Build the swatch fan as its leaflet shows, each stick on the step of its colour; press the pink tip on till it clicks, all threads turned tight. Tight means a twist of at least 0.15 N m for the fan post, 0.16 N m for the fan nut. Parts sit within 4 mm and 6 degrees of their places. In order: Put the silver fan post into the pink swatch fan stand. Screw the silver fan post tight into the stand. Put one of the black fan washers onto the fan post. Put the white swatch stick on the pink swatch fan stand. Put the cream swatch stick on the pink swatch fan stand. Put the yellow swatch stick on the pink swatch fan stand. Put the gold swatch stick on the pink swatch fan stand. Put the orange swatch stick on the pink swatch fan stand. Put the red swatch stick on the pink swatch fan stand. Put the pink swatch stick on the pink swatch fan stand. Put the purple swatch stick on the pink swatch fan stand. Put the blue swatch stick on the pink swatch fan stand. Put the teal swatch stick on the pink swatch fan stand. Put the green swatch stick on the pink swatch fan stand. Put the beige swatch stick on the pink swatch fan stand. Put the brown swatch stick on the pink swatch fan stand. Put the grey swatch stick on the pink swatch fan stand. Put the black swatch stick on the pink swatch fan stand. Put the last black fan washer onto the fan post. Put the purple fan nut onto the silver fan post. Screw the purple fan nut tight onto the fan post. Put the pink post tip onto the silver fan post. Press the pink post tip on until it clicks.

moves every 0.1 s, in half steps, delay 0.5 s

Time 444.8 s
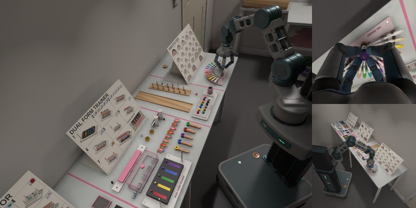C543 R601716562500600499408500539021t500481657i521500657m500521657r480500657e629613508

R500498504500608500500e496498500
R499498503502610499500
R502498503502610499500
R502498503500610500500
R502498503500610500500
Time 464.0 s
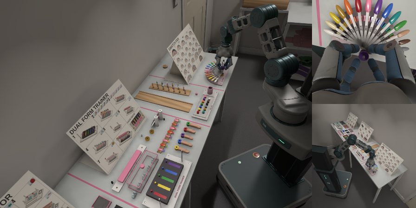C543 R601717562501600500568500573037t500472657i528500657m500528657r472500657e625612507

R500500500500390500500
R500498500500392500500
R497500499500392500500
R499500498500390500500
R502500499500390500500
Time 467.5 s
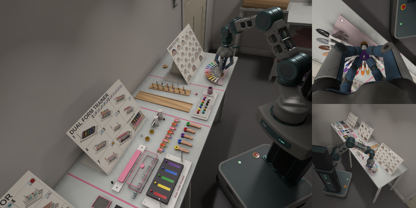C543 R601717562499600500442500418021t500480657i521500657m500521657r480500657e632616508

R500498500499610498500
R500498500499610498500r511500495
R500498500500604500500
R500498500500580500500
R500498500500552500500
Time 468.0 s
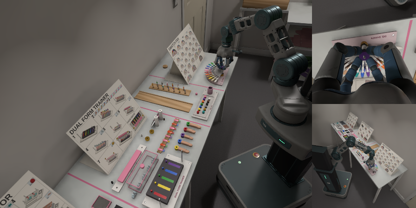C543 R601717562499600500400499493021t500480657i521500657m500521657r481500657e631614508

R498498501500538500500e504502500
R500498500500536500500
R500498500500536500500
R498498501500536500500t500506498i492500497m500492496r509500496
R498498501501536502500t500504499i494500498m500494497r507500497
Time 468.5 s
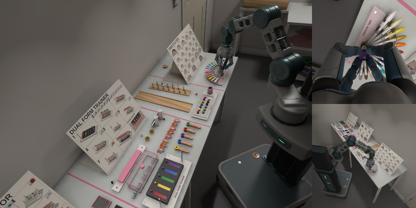C543 R601717562500600500430500571021t500481657i521500656m500520657r481500657e628613508

R500498500501536502500t500505498i492500497m500492497r509500496
R500498500500536500500t500507497i491499496m500491496r510499495
R498498501500536500500i489499495m500490495r511499495
R498498501500536500500i491499496m500491496r510499495
R498498501500540500500i490499495m500490495r511499495
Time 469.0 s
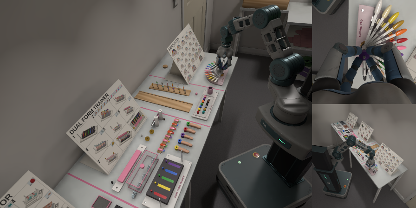C543 R601717562500600500461500592021t500480657i521500657m500520657r481500657e628613508

R498498501500566500500i490499495
R498498501500592500500i490499495
R500498500500606500500i490499496r511499495
R501498502500604500500e496498497
R499498503500580500500
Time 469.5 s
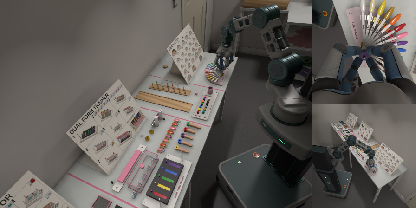C543 R601717562500600500495500600021t500480657i521500657m500520657r481500657e627612508

R501498502500554500500
R500498500500540500500
R501498502502536499500
R501498502502536499500
R501498502500540500500i491499496m500491496r510499495
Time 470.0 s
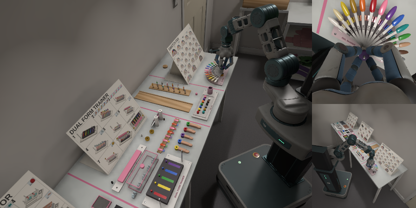C543 R601717562500600499568501574021t500480657i520500657m500520657r481500657e625612507

R501498502500566500500i490499495m500490495r512499494
R501498502500594500500i490499495r512499494
R501498502500606500500i490499495r512499494e496496497
R501498502500606500500i490499495r512499494
R501498502500590500500i490499495r512499494
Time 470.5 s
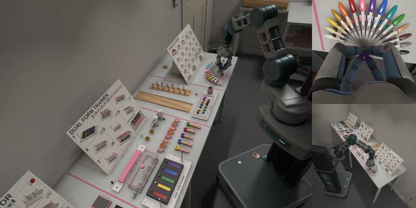C543 R601717562500600500590500543021t500480657i520500657m500520657r480500657e624611507

R501498502502570499500i490499495r512499494
R502498499500540500500i490499495r513499494
R502498499500514500500t500504498i494499498m500492497r509499496
Ri495499498r509499496
Rt500505497i494499497m500492496r510499495
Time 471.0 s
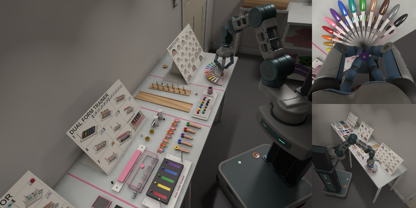C543 R600717562499600499592500461022t500480657i521500657m500521657r480500657e622611507

Rt500504498i494499497m500493497r508499496
Rt500502500i498500499m500498499r503500499
Rt500499500i501500500m500501500r499500500
Rt500497500i503500500m500504500r497500500
Rt500495500i505500500m500505500r495500500
Rt500493500i507500500m500506500r494500499
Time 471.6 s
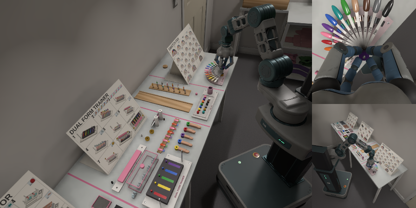C543 R601717562499600500580500440022t500480657i520500656m500521657r480500657e621610506

Ri505500501m500504501r495500500
Rt500497500r497500500
R499500498500496500500
R499500498500476500500
R500500500500452500500
R500500500500424500500
R500500500500404500500e515504506
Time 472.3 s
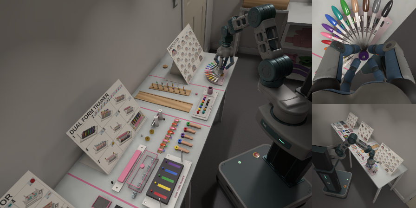C543 R601717562499600500580501440036t500473657i527500657m500527657r473500657e621610506

R500500500500396500500
R502500499500394500500
R499500498500394500500
R500500500500394500500
R501500502501394502500
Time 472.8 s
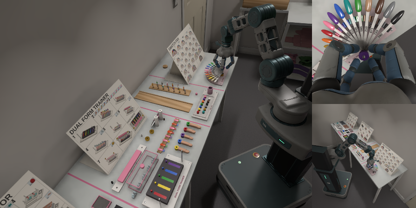C543 R601717562499600500595500470037t500472657i528500657m500528658r472500657e622610506

R500500500501394502500e517506502
R499498498500394500500
R500498500500396500500
R500500500500396500500
R500500500500394500500
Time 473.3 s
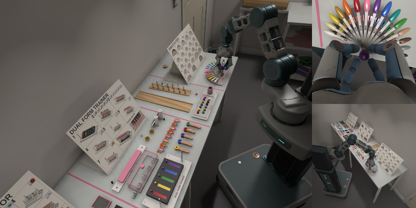C543 R601717562500600500578500562037t500472657i528500657m500528658r472500657e624611507

R500500500500394500500
R500500500500394500500e513506502
R500500500500394500500
R503500501501394502500
R499500498500394500500
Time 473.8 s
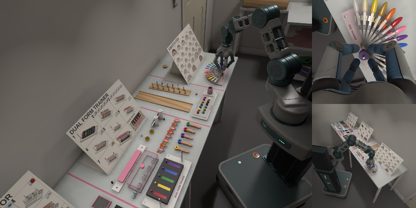C543 R601717562500600500492500600037t500472657i528500657m500528658r472500657e627612507

R497500499502394499500
R500500500500394500500
R501500502500398500500e512510500
R500498500500414500500
R502500499500436500500
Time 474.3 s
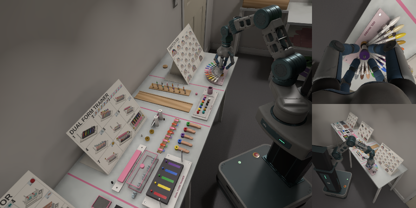C543 R601717562499600500413500549037t500472657i528500657m500528658r472500657e630614508

R499500498501464502500
hold
R500498500
hold
Rt500504500i495500500m500494500r505500500
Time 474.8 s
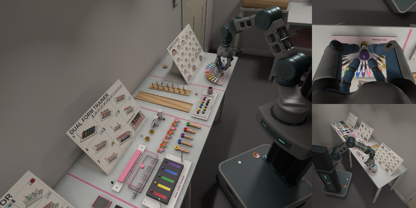C543 R601717562500600499408500460037t500472657i528500657m500528658r472500657e631615508

hold
Rt500504500i495500500m500494500
Rt500504500i495500500m500494500r505500500
Rt500504500i495500500m500494500r505500500
Rt500504500i495500500m500497499r505500500
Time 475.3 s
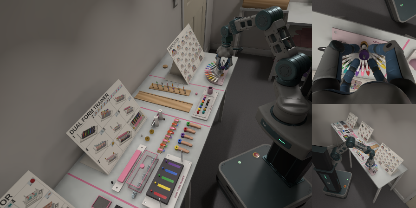C543 R601717562499600500416499446037t500472657i528500657m500528658r472500657e632615508

Rt500505500i500500499m500500499r505500500
Rt500502499i495500498m500493497r504500498
Rt500504497i490500495m500488495r508500495
Rt500504497r508500495
R500500500500504500500
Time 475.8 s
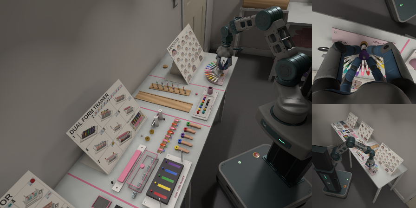C543 R601717562499600500416499446023t500479658i521500658m500521659r479500658e632615508

R500500500500524500500m500490496
R500500500500548500500t500505498i490500495m500489495r509500496
R501500502499576498500t500506497i488500494m500487494r510500495
R500500500500494500500t500507497i487500494m500486494r512500495 B500500500
hold
Rr511500495
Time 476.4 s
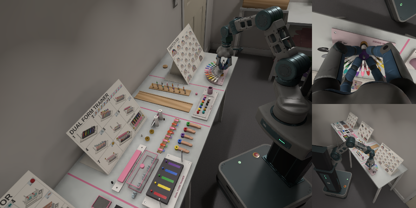C543 R601717562499600500414499448021t500479657i520500657m500520658r480500657e632615508

R500500500500500500500t500508497
hold
Rt500509496i486500493m500486493r512500494
R500500500500504500500t500512495i482500491m500482491r517500492
R500500500500508500500t500512494m500481490r517500491
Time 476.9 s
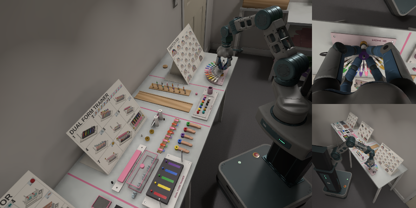C543 R600717562499600500409499459022t500479657i521500657m500519658r480500657e631615508

R502500499500510500500i481500490
R502500499500512500500
R500500500500512500500t500510495i483500491m501483491r515500492
R500500500500512500500t500512495i481500491m501481490r517500491
R502500499500512500500t500511495i483500492m501483491r515500492
R502500499500512500500t500508497i487500494m501487494r511500495
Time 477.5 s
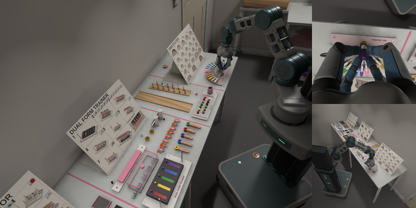C543 R600717562499600500407499463021t500479657i521500657m500519658r480500657e631614508

R500500500500512500500t500510496i485500493m501485493r513500494
R500500500500512500500t500511495i484499492m501483491r516499492
R502500499500512500500t500512494i482499491m501482490r517499491
R502500499500512500500i482499491r517499491
R500500500500512500500i482499491r517499491
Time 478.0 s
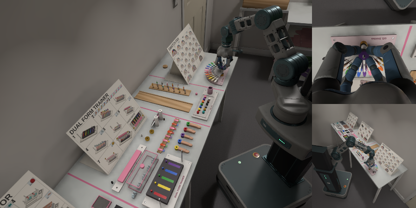C543 R600717562499600500404499472021t500479657i520500657m500519658r480500657e631614508

R500498500499512498500i483499491m501482491r517499491
R500498500500512500500
R500500500500512500500
R500498500500512500500
R500498500500512500500
